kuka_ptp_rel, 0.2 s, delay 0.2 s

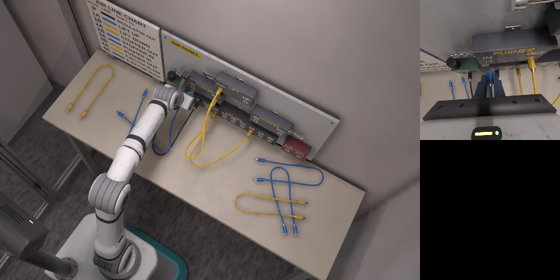R joints -10 12 94 -7 40 12, 664 84 1079, 57 1 -82, 2 -100 0, 14. Torso joints 371. Base. Camera 12 -357 2536, 35 17 -92, 53 -85 4

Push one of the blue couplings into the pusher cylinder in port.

PTP_REL {A1 -0.03, A2 0.56, A3 -0.74, A4 -0.14, A5 -0.15, A6 0.10}
GRIP(0.5)
